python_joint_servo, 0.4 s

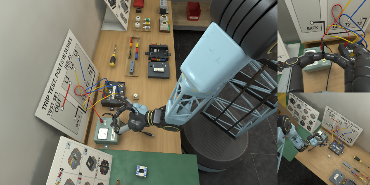R joints 14 86 -6 96 42 -57 99, 682 -393 128, 44 -76 -49, -88 -48 -4, 5, tips 0 -16 159, 30 94 177, 0 11 161, -30 94 177. Torso joints 929. Camera 845 -87 872, -38 -37 -85, -70 71 1
arm.servo_j([0.246, 1.497, -0.113, 1.674, 0.730, -1.003, 1.733])
arm.gripper.move(0.005)
arm.move_thumb(0.000, -0.016, 0.159)
arm.move_index(0.030, 0.094, 0.177)
arm.move_middle(0.000, 0.011, 0.161)
arm.move_ring(-0.030, 0.094, 0.177)
torso.move(0.929)

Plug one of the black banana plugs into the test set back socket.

arm.servo_j([0.232, 1.558, -0.140, 1.623, 0.713, -1.054, 1.719])
arm.gripper.move(0.000)
arm.move_thumb(0.000, -0.001, 0.149)
arm.move_index(0.030, 0.093, 0.177)
arm.move_middle(0.000, -0.012, 0.145)
